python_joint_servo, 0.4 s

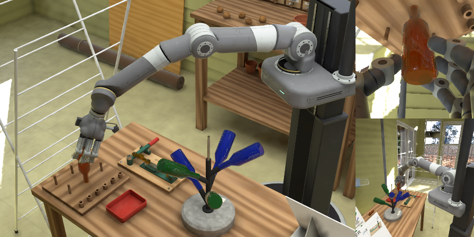R joints 5 74 -8 47 2 40 -103, 908 -127 166, 42 -6 -91, 20 98 2, 40, tips 0 -28 174, 30 25 177, 0 35 179, -30 18 175. Torso joints 870. Base. Camera 1116 1428 1388, -30 -76 -58, -92 38 -3
arm.servo_j([0.090, 1.297, -0.147, 0.814, 0.033, 0.706, -1.801])
arm.gripper.move(0.040)
arm.move_thumb(0.000, -0.028, 0.174)
arm.move_index(0.030, 0.025, 0.177)
arm.move_middle(0.000, 0.035, 0.179)
arm.move_ring(-0.030, 0.018, 0.175)
torso.move(0.870)
base.move(0.000, 0.000, 0.000)

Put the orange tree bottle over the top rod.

arm.servo_j([0.081, 1.184, -0.149, 0.891, 0.010, 0.744, -1.810])
arm.gripper.move(0.025)
arm.move_thumb(0.000, -0.002, 0.164)
arm.move_index(0.030, 0.011, 0.172)
arm.move_middle(0.000, 0.006, 0.171)
arm.move_ring(-0.030, 0.014, 0.173)
